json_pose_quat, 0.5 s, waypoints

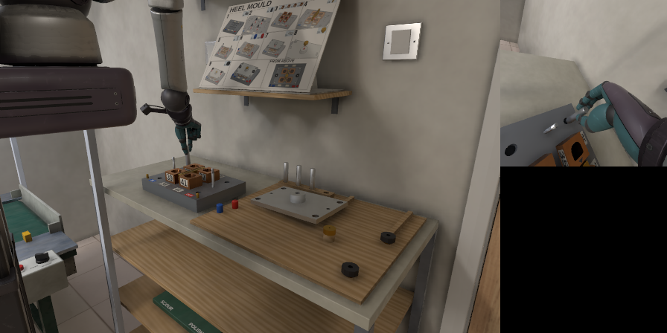R 462 433 117, 11 12 -99, 62 77 16, 7, tips 15 36 124, 23 57 126, 6 59 125, -10 43 56, -22 42 51. Base. Camera -9 -557 380, 58 76 -29, 80 -60 -1
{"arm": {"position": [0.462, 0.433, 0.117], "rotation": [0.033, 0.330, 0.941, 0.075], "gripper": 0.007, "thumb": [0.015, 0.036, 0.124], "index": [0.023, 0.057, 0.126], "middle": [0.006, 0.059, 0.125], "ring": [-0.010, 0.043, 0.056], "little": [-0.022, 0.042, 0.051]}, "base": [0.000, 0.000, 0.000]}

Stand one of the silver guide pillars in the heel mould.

{"arm": {"position": [0.462, 0.434, 0.115], "gripper": 0.000, "thumb": [0.018, 0.053, 0.118], "index": [0.021, 0.046, 0.121], "middle": [0.006, 0.051, 0.121], "ring": [-0.011, 0.042, 0.056], "little": [-0.021, 0.042, 0.051]}}
